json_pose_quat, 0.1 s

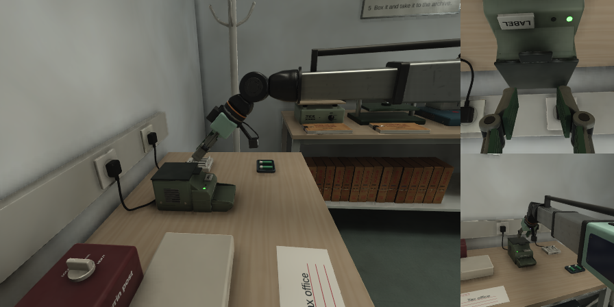R 969 -121 165, 67 0 -74, 0 100 0, 40. Base. Camera 817 456 401, 11 -92 -38, -99 -10 -4
{"arm": {"position": [0.969, -0.121, 0.165], "rotation": [0.359, 0.002, 0.933, -0.001], "gripper": 0.040}, "base": [0.000, 0.000, 0.000]}

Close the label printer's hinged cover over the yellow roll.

{"arm": {"position": [0.931, -0.121, 0.201], "rotation": [0.360, 0.003, 0.933, 0.000], "gripper": 0.080}}
